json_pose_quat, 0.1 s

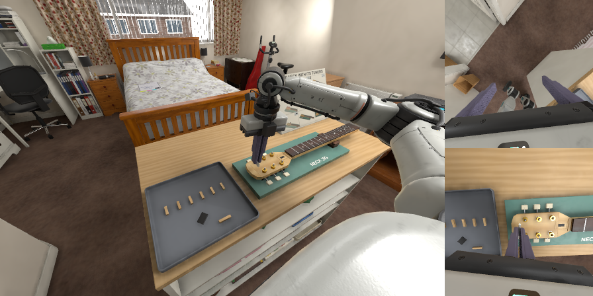R 417 -365 99, 0 1 -100, -28 -96 -1, 4. L 440 322 201, -1 0 -100, 74 -68 0, 128. Base. Camera 143 -46 467, 66 -42 -62, -54 -84 0
{"right": {"position": [0.417, -0.365, 0.099], "rotation": [0.003, -0.990, 0.140, 0.002], "gripper": 0.004}, "left": {"position": [0.440, 0.322, 0.201], "rotation": [0.000, 0.915, 0.403, -0.003], "gripper": 0.128}, "base": [0.000, 0.000, 0.000]}

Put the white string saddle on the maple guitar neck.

{"right": {"position": [0.412, -0.421, 0.098], "rotation": [0.000, -0.994, 0.105, 0.001], "gripper": 0.000}, "left": {"position": [0.439, 0.322, 0.202], "rotation": [-0.001, 0.915, 0.403, -0.002]}}
